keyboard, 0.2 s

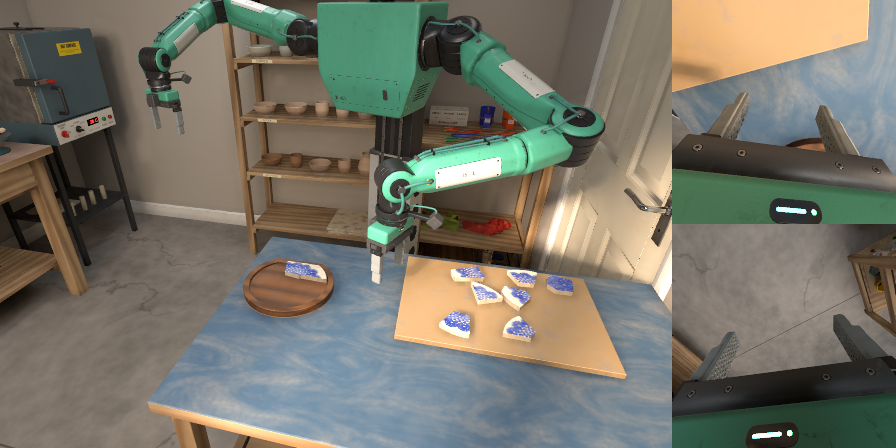R -551 371 1336, 0 100 0, 83 0 -56, 110. L 112 523 747, 0 100 1, -63 0 -78, 78. Base. Camera 611, 0 48 88, 100 1 0

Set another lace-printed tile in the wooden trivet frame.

L> d48 r1 s24 e7
